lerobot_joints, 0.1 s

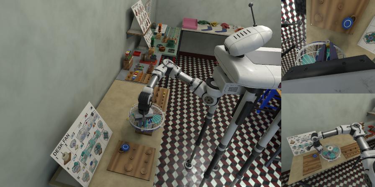R joints 35 108 -91 106 -73 84 146, 693 164 171, 0 1 -100, 97 25 0, 12. Torso joints 640. Base. Camera 732 970 1044, -1 -79 -61, -100 -2 5
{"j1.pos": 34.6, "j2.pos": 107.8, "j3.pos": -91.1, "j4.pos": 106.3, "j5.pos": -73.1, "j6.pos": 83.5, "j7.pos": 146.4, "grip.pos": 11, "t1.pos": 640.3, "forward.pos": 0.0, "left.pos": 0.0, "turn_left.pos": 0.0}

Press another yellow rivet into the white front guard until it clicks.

{"j1.pos": 34.1, "j2.pos": 107.5, "j3.pos": -91.7, "j4.pos": 106.0, "j5.pos": -73.1, "j6.pos": 83.6, "j7.pos": 146.5, "grip.pos": 0, "t1.pos": 640.3, "forward.pos": 0.0, "left.pos": 0.0, "turn_left.pos": 0.0}
